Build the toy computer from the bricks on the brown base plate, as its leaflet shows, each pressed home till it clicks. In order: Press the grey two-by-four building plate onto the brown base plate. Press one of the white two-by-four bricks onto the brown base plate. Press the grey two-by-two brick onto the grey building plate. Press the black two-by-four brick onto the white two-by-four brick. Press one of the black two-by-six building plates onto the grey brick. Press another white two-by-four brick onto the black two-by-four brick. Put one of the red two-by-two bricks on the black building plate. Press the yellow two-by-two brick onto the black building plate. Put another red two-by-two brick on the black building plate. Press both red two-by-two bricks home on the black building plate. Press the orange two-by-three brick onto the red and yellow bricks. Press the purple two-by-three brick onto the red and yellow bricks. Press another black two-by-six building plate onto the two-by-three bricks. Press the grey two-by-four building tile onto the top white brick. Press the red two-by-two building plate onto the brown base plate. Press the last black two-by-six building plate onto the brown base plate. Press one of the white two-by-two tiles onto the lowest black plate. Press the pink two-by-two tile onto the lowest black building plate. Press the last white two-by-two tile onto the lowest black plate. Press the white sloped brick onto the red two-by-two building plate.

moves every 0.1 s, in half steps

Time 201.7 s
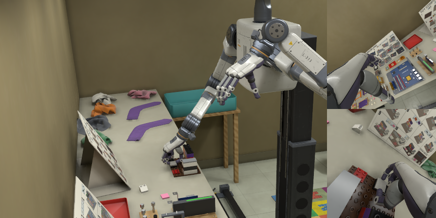C520 R496731700500600500401500486016t517525607i519567608m506545564r490543557l478542551e560656773 L552601553500600500599500517096t515512623i521394624m504394625r487393622l472396602e635607544

R500508500
hold
R501506502
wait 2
R503500500
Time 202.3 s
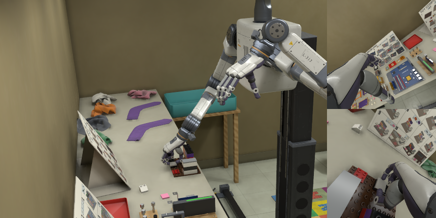C520 R496731700500600500401500486016t517525607i519567608m506545564r490543557l478542551e560656772 L552601553500600500599500517096t515512623i521394624m504394625r487393622l472396602e635607544

R503498500
R503500500
R501504502
hold
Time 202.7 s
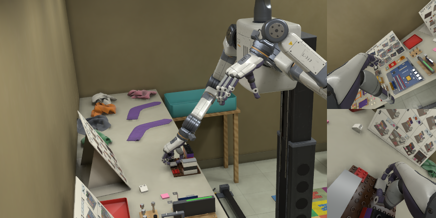C520 R496731700500600500401500486016t517525607i519567608m506545564r490543557l478542551e560656773 L552601553500600500599500517096t515512623i521394624m504394625r487393622l472396602e635607544

hold
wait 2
R500506500
R501510502
R501514502
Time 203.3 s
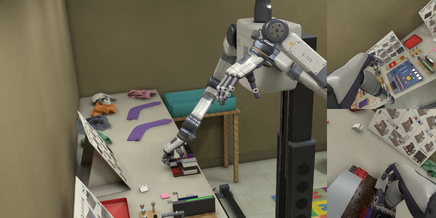C520 R497731700500600500401500486016t517525607i519567608m506545564r490543557l478542551e560656772 L552601553500600500599500517096t515512623i521394624m504394625r487393622l472396602e635607544

R501516502
hold
R501512502
R503514503
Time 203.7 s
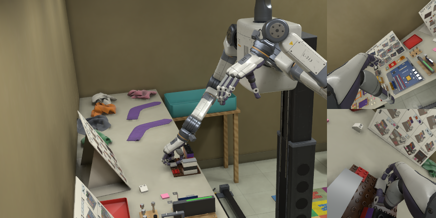C520 R497732700500600500401500486016t517525607i519567607m506545564r490543557l478542551e560657772 L552601553500600500599500517096t515512623i521394624m504394625r487393622l472396602e635607544

R503516503
hold
R503516503
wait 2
R501510502t500504499i500494499
R500502500t500500501i500499500
Rt500498500i500502500
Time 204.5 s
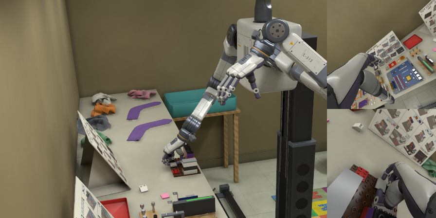C520 R497732700500600500401500486016t517525606i518567607m506545564r490543557l478542551e560657772 L552601553500600500599500517096t515512623i521394624m504394625r487393622l472396602e635607544

R500500500t500495501i500504500
R498490501
R495480497t499498500i499503500m500499503r500499502l500499501
R482478479500498500500i499502500m500499506r500498504l501497503
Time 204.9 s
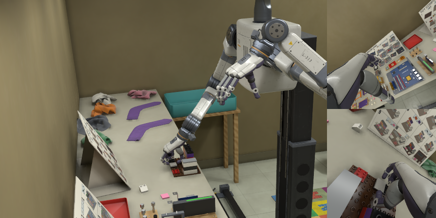C520 R496731700500600500401500486022t517521607i518571607m506544564r490542557l478542551e560656773 L552601553500600500599500517096t515512623i521394624m504394625r487393622l472396602e635607544

R469484453500494500500m500499507r500499503l500499504
R456490430500494500500i499501500m500500506r500497504l500499503
R451496413500494500500m500500505r500498504l500501504
R449498405500494500500e449516415
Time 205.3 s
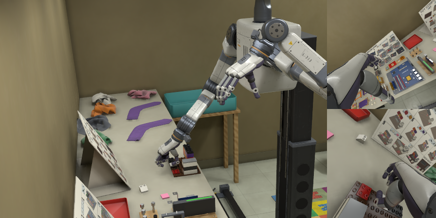C520 R489729688501600500402501483022t516521607i517573607m506543572r490539562l478540556e554659763 L552601553500600500599500517096t515512623i521394624m504394625r487393622l472396602e635607544

R449498402500494500500r500500502e449510412
R459498401500494500500r500501502l500500501e455508412
R470498399498494501500e467506411
R492498397500494503500l500499501e478506411
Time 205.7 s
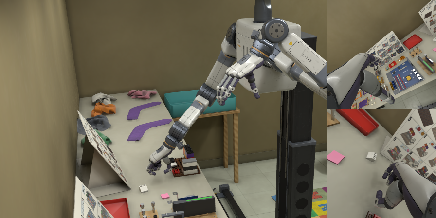C520 R481728669501600500402501479022t516521607i517573607m506543574r490540565l478540558e545661745 L552601553500600500599500517096t515512623i521394624m504394625r487393622l472396602e635607544

R511498394501494502500r500501501
R522498393500494500500
R521498394500494500500l501500501
R520498405500494500500
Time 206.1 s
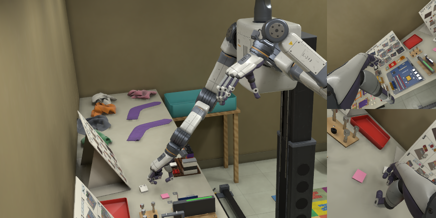C520 R483728648500600500403500475022t516521607i517573607m506543574r490540566l478539559e543662728 L552601553500600500599500517096t515512623i521394624m504394625r487393622l472396602e635607544

R518500419500494500500
R512504443
R507510465498496501500l500499500
R503508485
